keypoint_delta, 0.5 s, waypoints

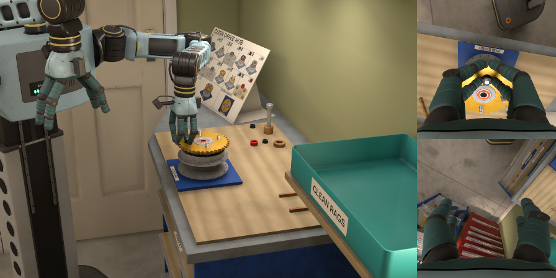R -277 414 1046, 0 100 0, 72 0 69, 112, tips 19 -66 131, 19 66 131, -19 66 131, -19 -66 131. L -75 650 1440, -6 100 -2, -38 0 92, 3, tips 19 11 130, 19 -8 129, -19 -14 131, -19 16 131. Base. Camera 785, 0 41 91, 100 0 0

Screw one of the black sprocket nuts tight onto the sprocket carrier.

R501500501499499499499500499 L500501502503499500492499506t500501500i500499501m500505499r500495499 B499500500
